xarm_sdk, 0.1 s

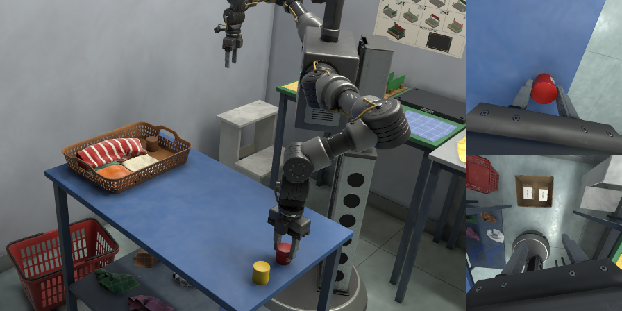R 438 -449 213, 0 0 -100, -26 -97 0, 68. L 124 631 38, 0 0 -100, -82 58 0, 45. Base. Camera 173 1829 947, 9 -88 -47, -99 -13 7
right.set_servo_cartesian([438.0, -449.0, 212.5, 179.8, -0.1, -15.2])
right.set_gripper_position(522)
left.set_servo_cartesian([124.2, 630.5, 37.5, -179.9, 0.1, -125.3])
left.set_gripper_position(347)
base.move(0.0, 0.0, 0.0)

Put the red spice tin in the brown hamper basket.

right.set_servo_cartesian([438.1, -449.1, 212.4, 179.8, -0.1, -15.2])
left.set_servo_cartesian([124.1, 630.6, 37.5, -179.9, 0.1, -125.3])
left.set_gripper_position(295)
